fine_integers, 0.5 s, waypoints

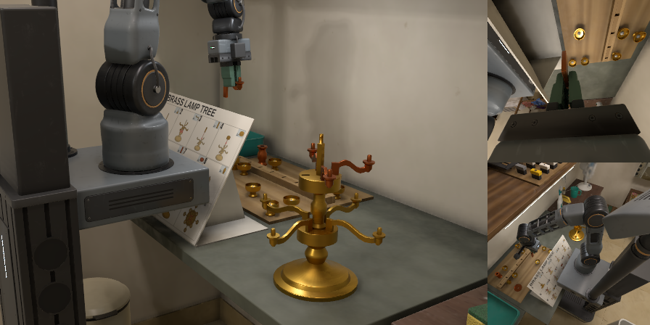R 376 124 310, 1 -13 -99, 100 5 0, 6. Base. Camera -419 -1150 533, 53 80 -28, 84 -55 1
37597,12400,31031,20960,22036,-1388,580,0,0,0

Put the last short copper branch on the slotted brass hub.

30293,-576,34133,27266,13932,-2083,0,2,-4,-3
